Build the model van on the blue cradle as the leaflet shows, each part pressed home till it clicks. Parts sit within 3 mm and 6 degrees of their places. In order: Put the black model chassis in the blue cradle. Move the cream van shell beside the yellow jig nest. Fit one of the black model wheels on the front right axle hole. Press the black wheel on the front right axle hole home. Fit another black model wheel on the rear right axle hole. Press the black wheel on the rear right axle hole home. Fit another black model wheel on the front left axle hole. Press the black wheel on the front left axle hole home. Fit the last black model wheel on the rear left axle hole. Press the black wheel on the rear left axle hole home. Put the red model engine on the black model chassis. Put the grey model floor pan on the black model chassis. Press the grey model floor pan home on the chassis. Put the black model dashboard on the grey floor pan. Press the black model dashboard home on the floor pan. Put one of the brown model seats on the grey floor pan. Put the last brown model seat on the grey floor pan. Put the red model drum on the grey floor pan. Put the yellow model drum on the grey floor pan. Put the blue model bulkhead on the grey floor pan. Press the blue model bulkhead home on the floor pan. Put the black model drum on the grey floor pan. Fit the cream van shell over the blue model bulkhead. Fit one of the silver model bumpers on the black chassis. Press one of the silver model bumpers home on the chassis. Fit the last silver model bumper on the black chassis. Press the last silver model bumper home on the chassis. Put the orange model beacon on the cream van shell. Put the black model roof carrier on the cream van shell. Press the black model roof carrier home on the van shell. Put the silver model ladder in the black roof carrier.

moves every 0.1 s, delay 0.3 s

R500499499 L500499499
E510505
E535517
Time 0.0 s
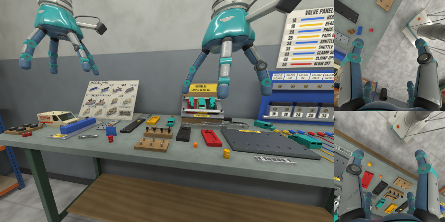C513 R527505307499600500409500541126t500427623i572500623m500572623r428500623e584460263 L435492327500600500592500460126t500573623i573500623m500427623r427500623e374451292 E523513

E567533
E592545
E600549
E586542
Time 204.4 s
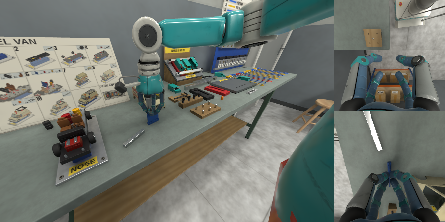C532 R487553329500600500509500600007t500491624i511500624m500511624r492500625e558492341 L400505235500600500598500481044t500529623i529500623m500472623r471500623e382434167 E459532

R500497499t500533471i459500456m500461459r539500455
R500487499i459500457r539500456
R497475498t500531472
R488468494500501500500
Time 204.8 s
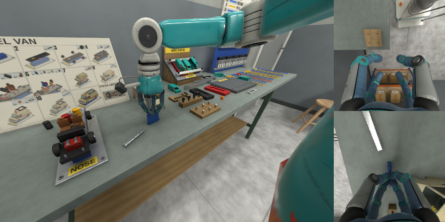C532 R487553329500600500509500600001t500494623i508500623m500508622r494500623e558492341 L400505235500600500598500481044t500529623i529500623m500472623r471500623e382434167 E459532

R478467490
R467468485500502500500
R458470481500503500500
R452474478500504500500
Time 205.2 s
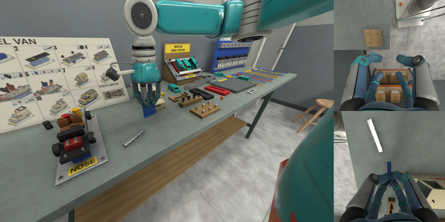C532 R482541327500600500510500600001t500494623i508500623m500508622r494500623e553487341 L400505235500600500598500481044t500529623i529500623m500472623r471500623e382434167 E459532

R449478477500504500500
R451482478500503500500
R454484479500502500500e454488480
R459487481500502501500e461489480
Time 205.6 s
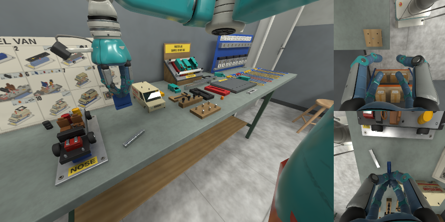C532 R462530319500600500515500599001t500494623i508500623m500508622r494500623e531484338 L400505235500600500598500481044t500529623i529500623m500472623r471500623e382434167 E459532

R464491483500502501500e467492480
R470499486
R477505490
R487512495
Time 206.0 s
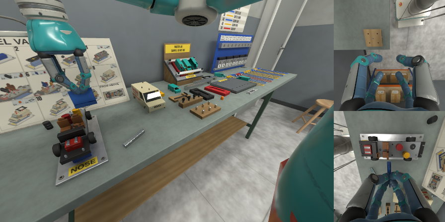C532 R443526311500600499519501598001t500494623i508500623m500508622r494500623e513479329 L401505235500600500598500481044t500529623i529500623m500472623r471500623e382434167 E459532

R496514498
R501509499500501500500
R501502499
hold
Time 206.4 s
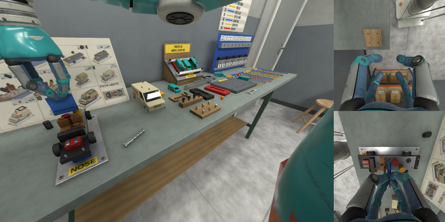C532 R436530308500600499519501598001t500494623i508500623m500508622r494500623e507481324 L400505235500600500598500481044t500529623i529500623m500472623r471500623e382434167 E459532

hold
R501500499501501502500
R501502498503502503500i460499457m500462460r539499455
R502505498
R501507499
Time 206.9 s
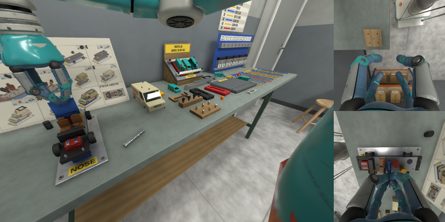C532 R436531308500600499520501598001t500494623i508500623m500508622r494500623e507482324 L400505235500600500598500481044t500529623i529500623m500472623r471500623e382434167 E459532

R500509500
R500508500
R501504499
hold
